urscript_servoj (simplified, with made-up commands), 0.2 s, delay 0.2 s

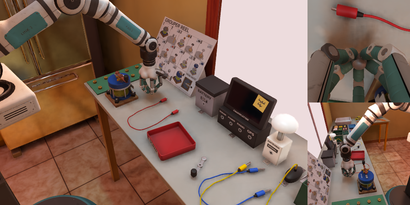R joints 7 60 75 0 45 -138, 694 -82 51, 0 0 -100, -64 77 0, 18, tips 0 -16 146, 16 -5 146, 10 14 146, -10 13 146, -15 -5 146. Torso joints 804. Camera -23 -933 810, 52 61 -60, 73 -68 -5
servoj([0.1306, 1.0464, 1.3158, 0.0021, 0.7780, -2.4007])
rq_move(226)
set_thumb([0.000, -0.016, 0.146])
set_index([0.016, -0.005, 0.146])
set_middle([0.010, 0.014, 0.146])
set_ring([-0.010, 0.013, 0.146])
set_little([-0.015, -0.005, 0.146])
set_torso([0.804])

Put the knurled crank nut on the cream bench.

servoj([0.1308, 1.1187, 1.2837, 0.0011, 0.7308, -2.4003])
rq_move(250)
set_thumb([0.000, -0.008, 0.142])
set_index([0.004, -0.003, 0.139])
set_middle([0.002, 0.005, 0.139])
set_ring([-0.002, 0.004, 0.140])
set_little([-0.004, -0.001, 0.140])
